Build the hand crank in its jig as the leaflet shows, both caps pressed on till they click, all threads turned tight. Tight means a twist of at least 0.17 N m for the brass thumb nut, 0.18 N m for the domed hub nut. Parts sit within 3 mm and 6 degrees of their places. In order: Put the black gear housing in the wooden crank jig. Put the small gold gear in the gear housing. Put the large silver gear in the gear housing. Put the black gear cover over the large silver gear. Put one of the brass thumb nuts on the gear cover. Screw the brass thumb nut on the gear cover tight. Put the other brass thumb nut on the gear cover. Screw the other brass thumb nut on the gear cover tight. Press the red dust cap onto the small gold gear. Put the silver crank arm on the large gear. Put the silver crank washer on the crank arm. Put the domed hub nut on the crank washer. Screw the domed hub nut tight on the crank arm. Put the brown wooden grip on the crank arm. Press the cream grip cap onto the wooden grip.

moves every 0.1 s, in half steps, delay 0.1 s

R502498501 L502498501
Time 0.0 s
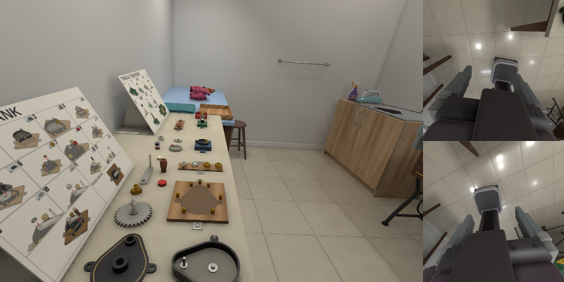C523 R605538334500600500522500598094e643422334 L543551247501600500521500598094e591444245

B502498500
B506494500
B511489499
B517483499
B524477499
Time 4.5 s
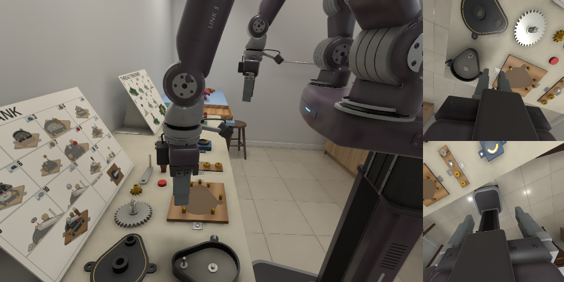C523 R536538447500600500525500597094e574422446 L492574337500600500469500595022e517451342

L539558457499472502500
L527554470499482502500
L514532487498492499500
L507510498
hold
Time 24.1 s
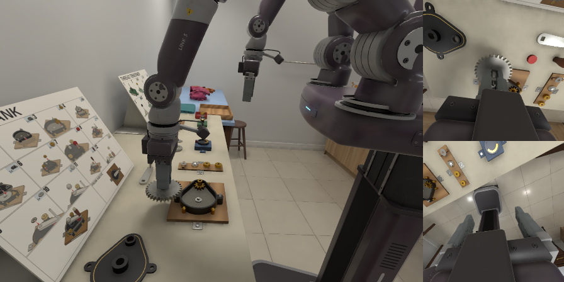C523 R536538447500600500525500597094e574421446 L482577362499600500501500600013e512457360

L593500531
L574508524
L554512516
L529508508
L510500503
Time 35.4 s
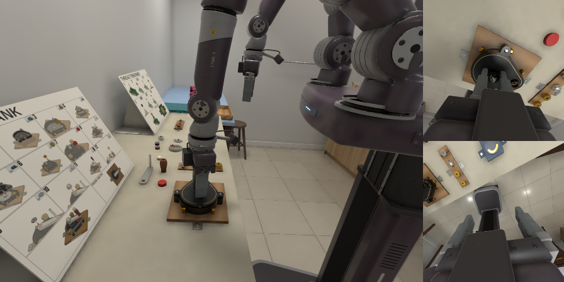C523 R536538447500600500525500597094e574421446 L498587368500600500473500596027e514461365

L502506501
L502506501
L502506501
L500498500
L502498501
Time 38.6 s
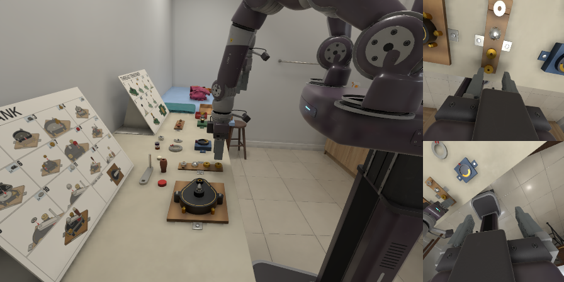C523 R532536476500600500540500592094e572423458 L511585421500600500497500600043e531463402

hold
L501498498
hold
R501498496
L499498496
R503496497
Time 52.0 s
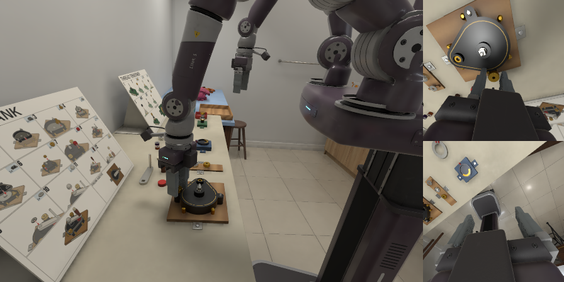C523 R532536476500600500540500592094e572423458 L484586368500600501461500408032e511465364

hold
hold
L502498499500548500468
L502498499500594500500
L502500501500612500500
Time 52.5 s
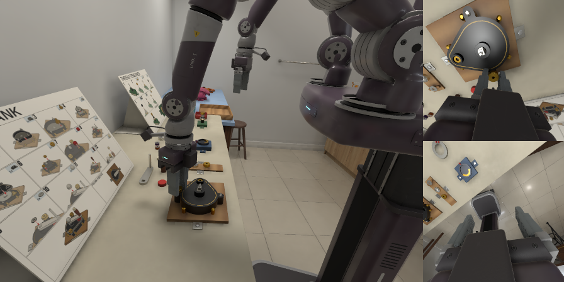C523 R532536476500600500540500592094e572423458 L484586368500600500435500424024e511465364

L502498501499614502500
L502500501499614502500
L502500499498614499500
L502500499498612499500
L502500499499612502500
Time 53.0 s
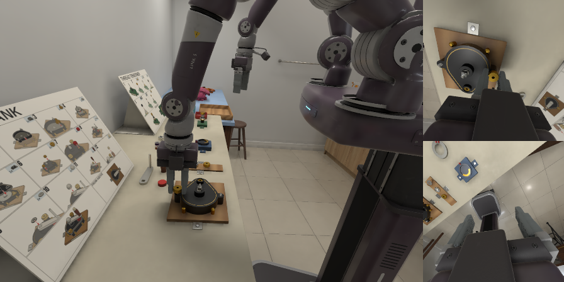C523 R532536476500600500540500591094e572423458 L484586368500600500402500518024e511465364

L502500499499612502500
L502500499498614501500
L502500499498614499500
L502500499500614500500
L503500497500612500500
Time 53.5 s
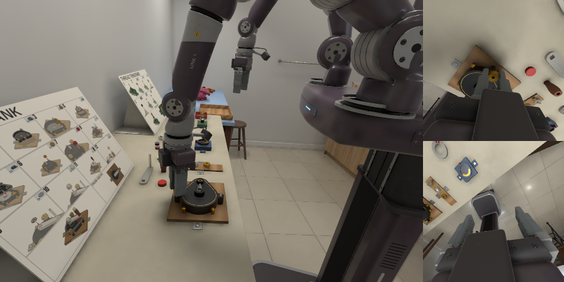C523 R532536476500600500540500592094e572423458 L484586368500600501466499594024e511465363

L503500497498612501500
L503500497498614501500
L503500497498614499500
L503500497498614499500
L503500497498614501500
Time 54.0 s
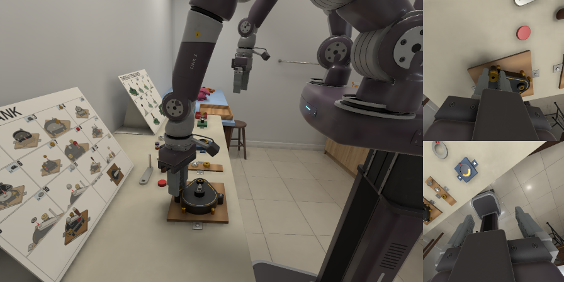C523 R532536476500600500540500592094e572423458 L484586368500600501564499577024e512465363

L503500497498612501500
L502498499498614499500
L502498499498614499500
L502498499499616502500
L502500499499614502500
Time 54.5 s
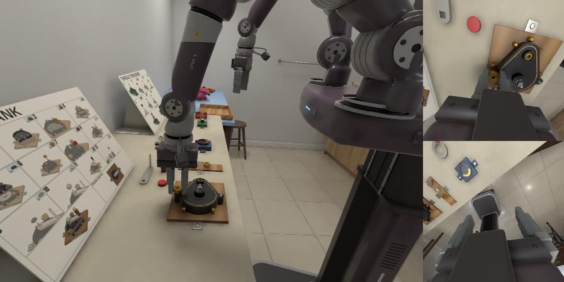C523 R532536476500600500540500592094e572423458 L484586368500600501599500484023e512465363

L502500499498612501500
L502500499498614501500
L504500499500614500500
L504500499500614500500
L504500499500604500500
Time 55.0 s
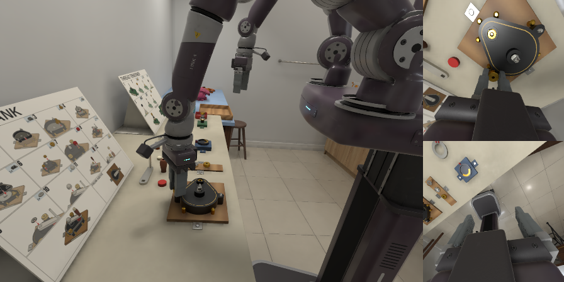C523 R532536476500600500540500592094e572423458 L484586368500600500536500407023e512465363

L504500499500566500500
L505498497500526500500
hold
hold
L502498499500454500510
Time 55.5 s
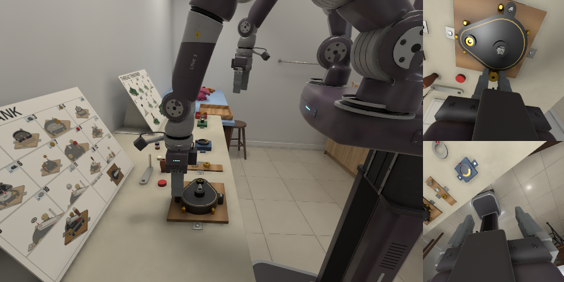C523 R532536476500600500540500592094e572423458 L484586368500600500507500400023e512465363

L502498499500406500509
L502498499500386500500
L502500501500386500500
L502500501502388501500
L502498501502386501500
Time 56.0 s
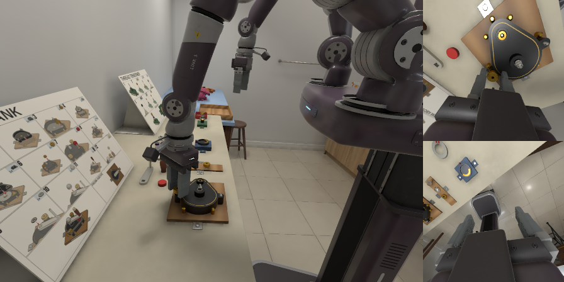C523 R532536476500600500540500592094e572423458 L484587367500600500585500447032e512465363

L502498499501384498500
L502498499501386498500
L502498501500386500500
L500498500502386501500
L502498501502388501500
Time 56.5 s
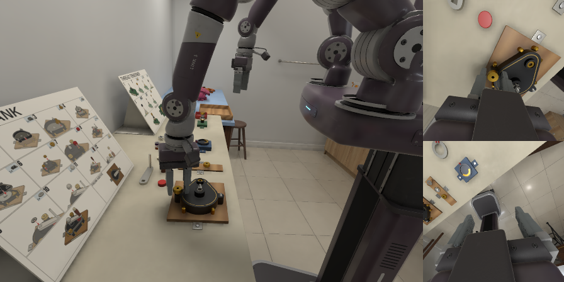C523 R532536476500600500540500592094e572423458 L484586367500600500588500547032e512465363

L502498499500386500500
L502498499501386498500
L502500501502386499500
L502500501502386501500
L502498499500386500500
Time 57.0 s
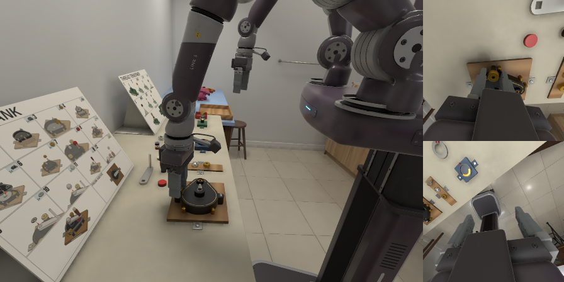C523 R532536476500600500540500592094e572423458 L484587367500600500503500600032e512465363

L502498499500386500500
L502498501502386501500
L502498501502388501500
L501498498502388501500
L501498498502386501500
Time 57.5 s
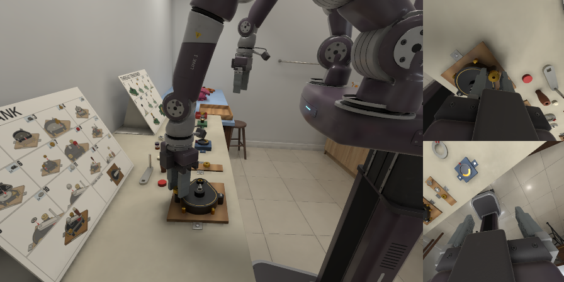C523 R532536476500600500540500592094e572423458 L484587367500600500416500554032e512465363

L502498501502386499500
L502498501501386498500
L502498501500386500500
L502498501500386500500
Re498502499 L502498499502386501500e492498500
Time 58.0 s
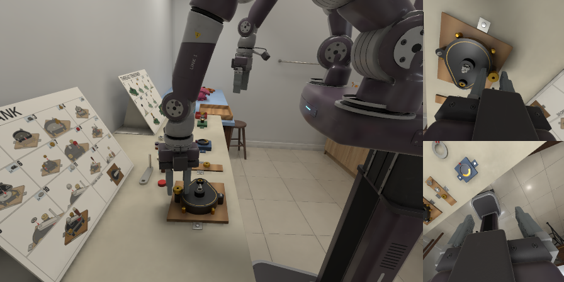C523 R532536476500600500540500592094e572423458 L484586368500600500411500454032e512465363

L502500499500386500500
L501500498500394500500
L500498500500432500500
hold
L502498501500496500500
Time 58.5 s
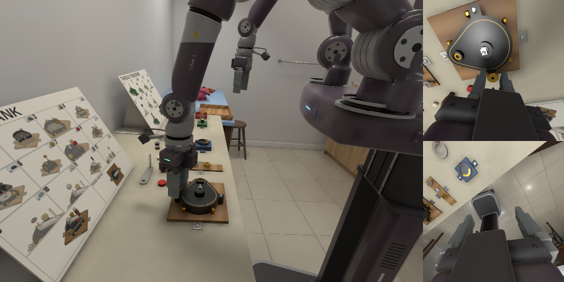C523 R532536476500600500540500592094e572423458 L484587367500600500463500407032e511465363

hold
L502498501499508502468
L502498501499546502500
L502498499500588500500
L502498499500608500500
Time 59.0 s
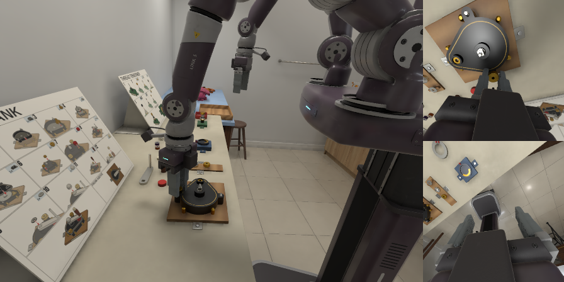C523 R532536476500600500540500592094e572423458 L484587367500600500436500423023e511465363

L502498499499614502500
L502498499498614501500
L502498499498614501500
L502498499498614499500
L502498499500614500500
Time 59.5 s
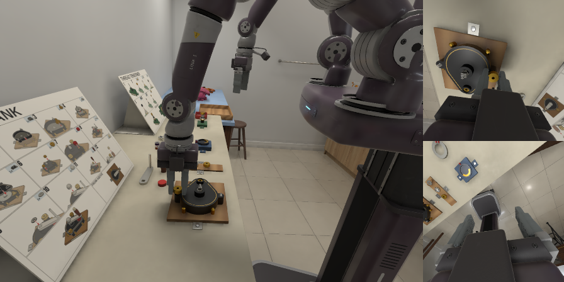C523 R532536476500600500540500592094e572423458 L484587367500600500401500517023e511465363

L504498499500612500500
L504498499498614501500
L504498499498614501500
L504498499500614500500
L504498499500612500500
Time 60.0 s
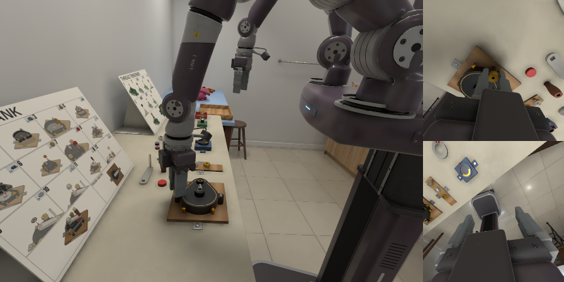C523 R532536476500600500540500592094e572423458 L484587367500600500465499594023e511465363

L504498499498614499500
L504498499498614499500
L504498499498614499500
L504498499498614499500
L504498499498610501500
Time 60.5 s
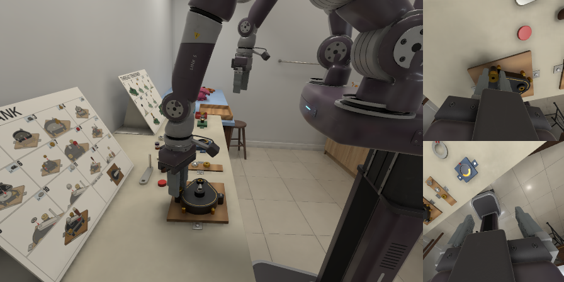C523 R532536476500600500540500592094e572423458 L484587368500600501562499578023e511465363

L504498499498584501500
L502498499498554499500
L502498499500540500500
L502498499500538500500
L502498499500538500500
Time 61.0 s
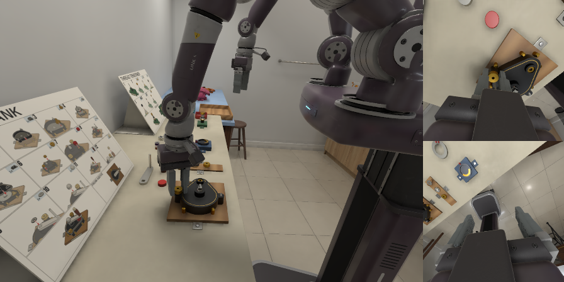C523 R532536476500600500540500592094e572423458 L484587368500600501594500534023e511465363

L502498499499542502500
L502498499498568501500
L502498499498596501500
L502498499499610502500
L502498499500614500500
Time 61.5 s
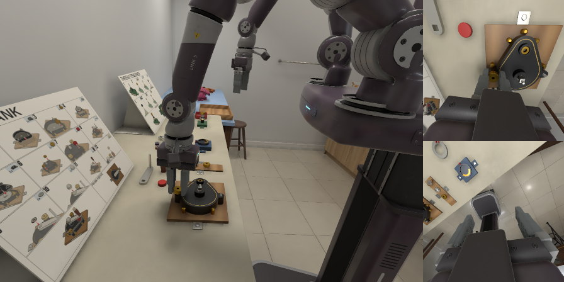C523 R532536476500600500540500592094e572423458 L484587368500600500594500465023e511465363

L502498499499614502500
L502498499499614502500
L501498498498614501500
L501498498499606502500
L501498498499566502500
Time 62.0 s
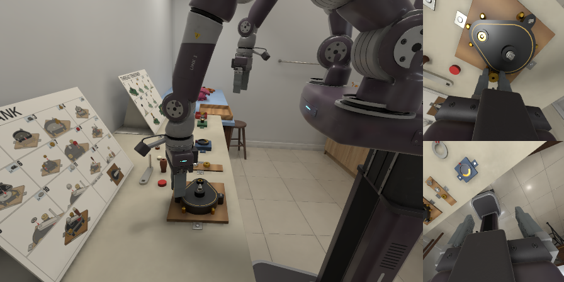C523 R532536476500600500540500592094e572423458 L484587367500600500519500402023e512465363

L501498498500526500500
L500498500500504500500
hold
hold
L500498500500454500510
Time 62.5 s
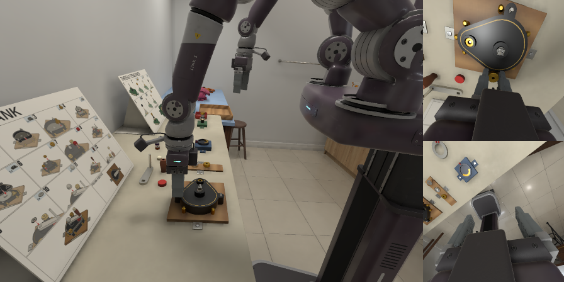C523 R532536476500600500540500592094e572423458 L484587367500600500508500400023e512466363

L500498500500408500509
L502498499500388500500
L504498499500386500500
L502498499502384501500
L502498501502386501500
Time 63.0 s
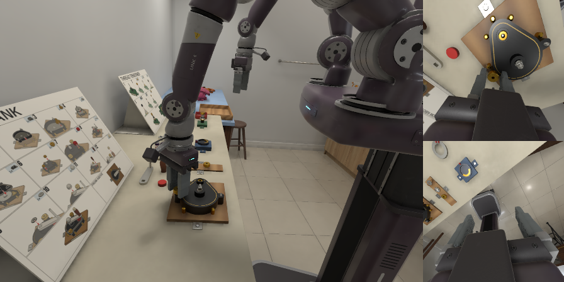C523 R532536476500600500540500592094e572423458 L484587367500600500586500448032e512465363

L502500501500386500500
L502500501501388498500
L501498498502388499500
L501498498500386500500
L502498501500388500500
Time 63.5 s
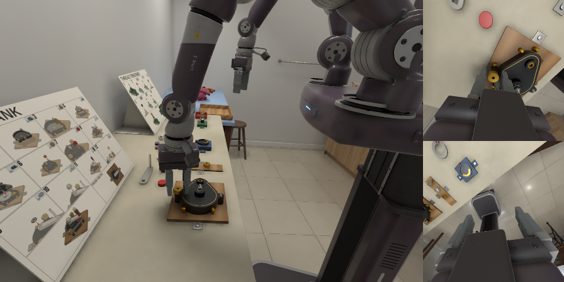C523 R532536476500600500540500592094e572423458 L484587367500600500588500548032e512466363

L504498501500386500500
L502498499502384501500
L502498499502386501500
L500498500502386499500
L502498501502386499500
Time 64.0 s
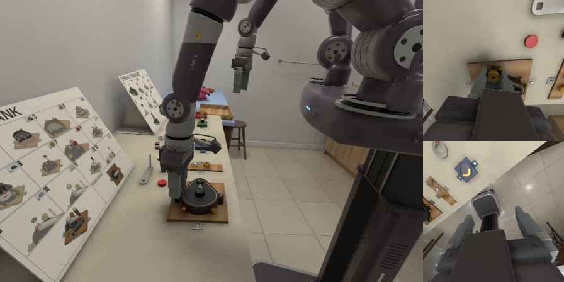C523 R532536476500600500540500592094e572423458 L484587367500600500503500600032e512465363

L502498499500386500500
L502498499500388500500
L502498501502386501500
L502498501502386501500
L502498501502386501500
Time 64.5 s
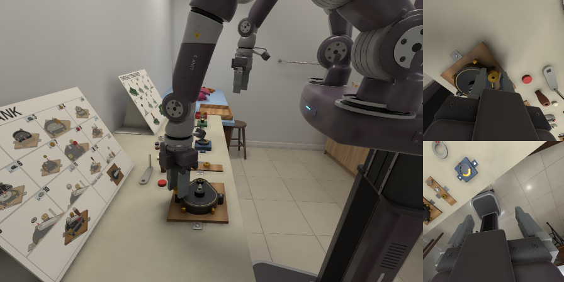C523 R532536476500600500540500592094e572423458 L484587367500600500415500553032e512465363

L502500501502386501500
L502500499501386498500
L502498499501386498500
L500498500500386500500
L500498500502388501500
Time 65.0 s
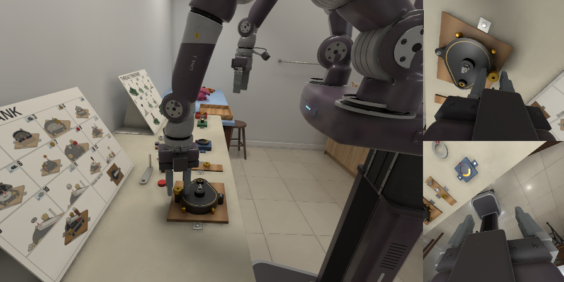C523 R532536476500600500540500592094e572423458 L484587367500600500412500453032e512466363

L502498501502388501500
L502498499500394500500
L502498499500432500500
L502498501500474500500
L502498501
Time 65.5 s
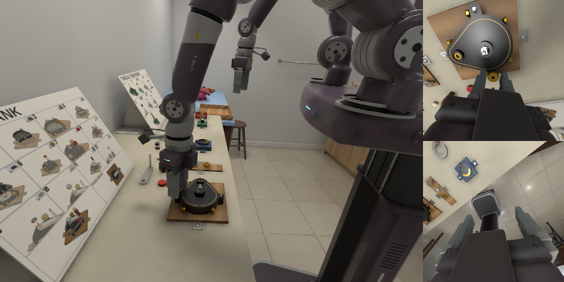C523 R532536476500600500540500592094e572423458 L484587367500600501464501407032e512466363

hold
L502498499500508500468
L502498499499546502500
L502498499499588502500
L502498501498610499500
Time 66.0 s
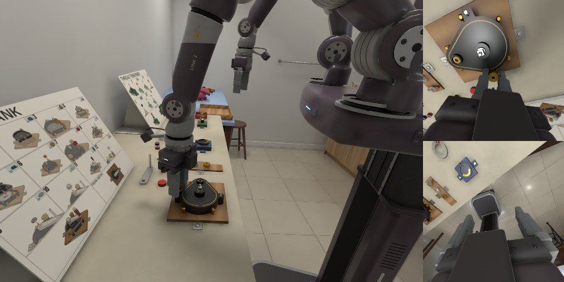C523 R532536476500600500540500592094e572423458 L484587367500600501436500423023e512465363

L502498501498614499500
L502498501499614502500
L502498499499614502500
Re498502499 L502498499499612502500e492498500
L502498499499612502500
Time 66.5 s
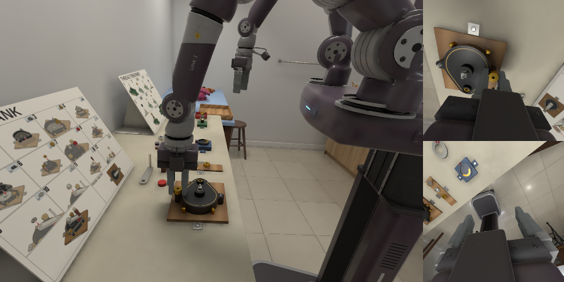C523 R532536476500600500540500592094e572423458 L484587367500600500401500516023e511465363

L501498498499614502500
L501498498498614501500
L501498498498614501500
L500498500499614502500
L500498500500614500500
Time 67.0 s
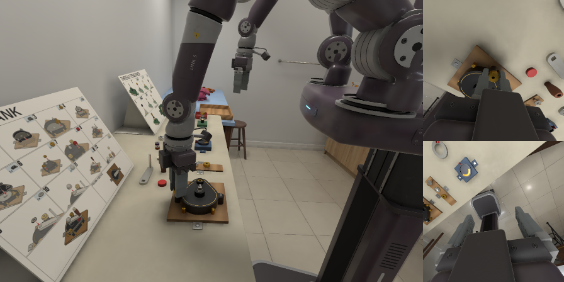C523 R532536476500600500540500592094e572423458 L484587367500600500464500593023e511465363

L500498500498614499500
L500498500498614501500
L500498500499614502500
L500498500499612502500
L500498500499612502500
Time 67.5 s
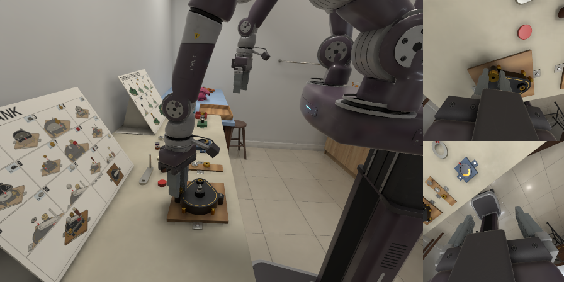C523 R532536476500600500540500592094e572424458 L484587367500600501563499578023e511465363

L500498500499614502500
L500498500499614502500
L502498501499614502500
L502498501499614502500
L502498501499614504500
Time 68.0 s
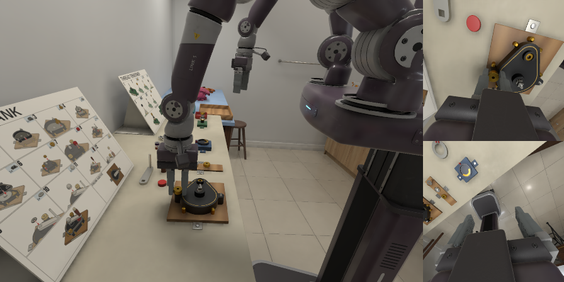C523 R532536476500600500540500592094e572424458 L484587367501600501599499485023e511466363

L502498499499614504500
L502498499499612502500
L502498499499614502500
L502498501499614502500
L502498501499606502500
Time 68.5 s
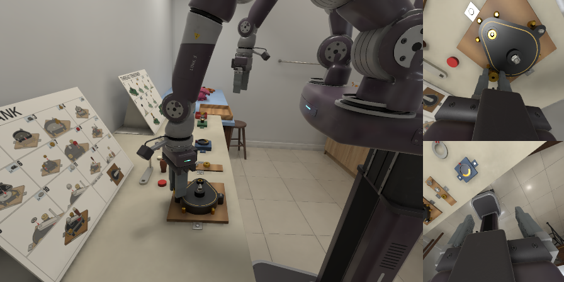C523 R532536476500600500540500592094e572423458 L484587367500600500537500407023e511466363

L502498499500568500500
L502498499500526500500
hold
hold
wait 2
L502498499500454500510
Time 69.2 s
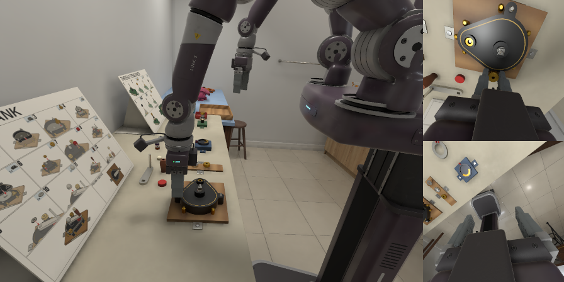C523 R532536476500600500540500592094e572423458 L484587367500600501508501400023e511466363

L502498499500408500509
L502498499500390500500
L500498500500388500500
L500498500502388501500
L502498501502386501500
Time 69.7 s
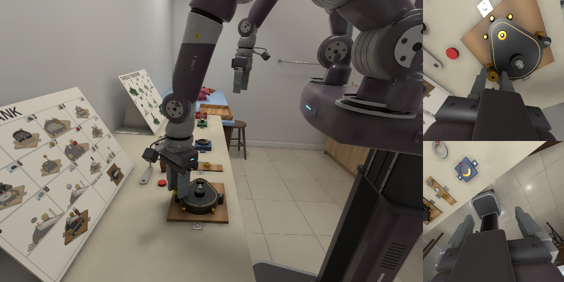C523 R532536476500600500540500592094e572423458 L484587367500600500585501447032e512466363

L502498499501388498500
L502498501501388498500
L502500501500388500500
L502500501502388501500
L502498499502388501500
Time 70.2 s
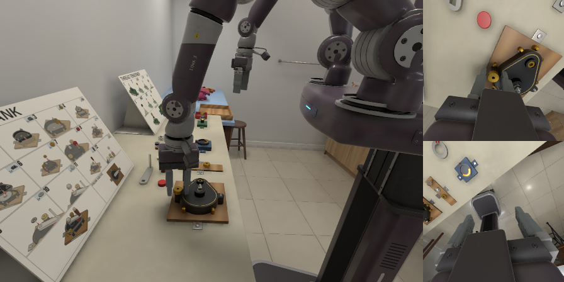C523 R532536476500600500540500592094e572423458 L484587367500600500589500545032e512466363

L502498499502388499500
L502498499501388498500
L502498501500388500500
L502498501500388500500
L502498501502388501500
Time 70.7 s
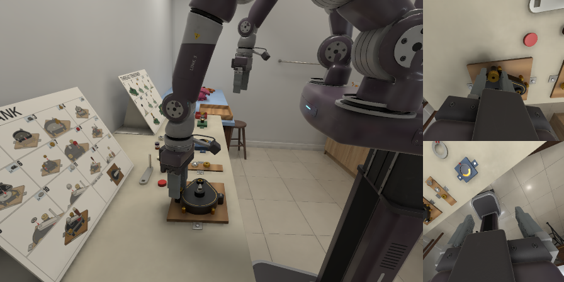C523 R532536476500600500540500592094e572423458 L484587367500600500508500600032e512466363

L501498498502388501500
L502498499502388501500
L502498499502388499500
L502498501502396499500
L500498500500432500500
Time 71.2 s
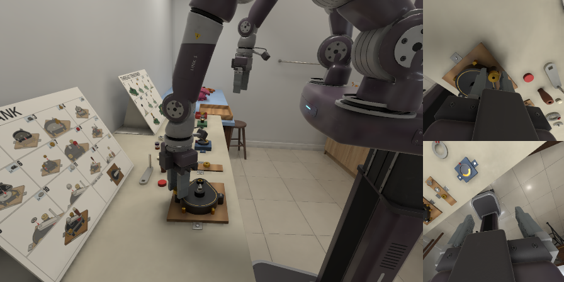C523 R532536476500600500540500592094e572423458 L484587367500600501420500560032e512466363

hold
hold
hold
L502498499500546500468
L502500501500592500500
